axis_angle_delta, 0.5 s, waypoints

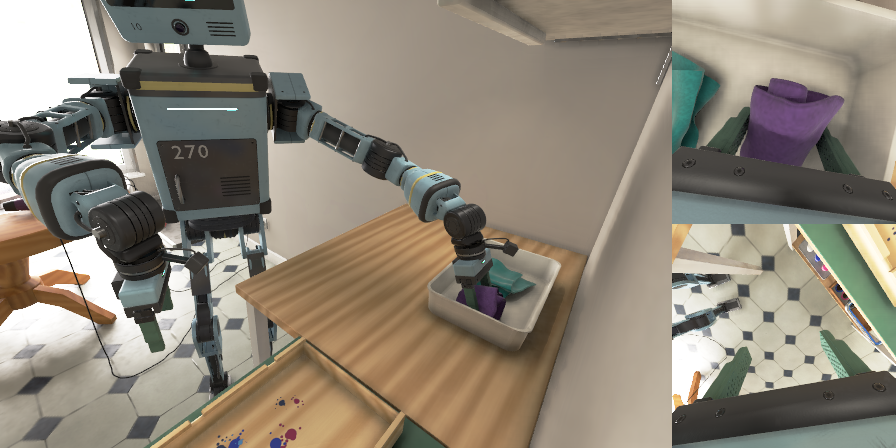R 566 -94 116, -9 1 -100, 100 -2 -9, 86. L 603 598 32, 32 20 -93, 48 -88 -2, 76. Base. Camera 1065 55 510, -86 30 -41, 32 95 2

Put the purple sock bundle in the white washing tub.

right position: 0.0 0.0 0.1; rotation: 0.29 0.96 0.04 0.3; gripper: 11.0
left position: -0.9 -0.6 9.2; rotation: 0.77 0.45 -0.45 0.5; gripper: 8.0
base: 0.0 0.0 0.0
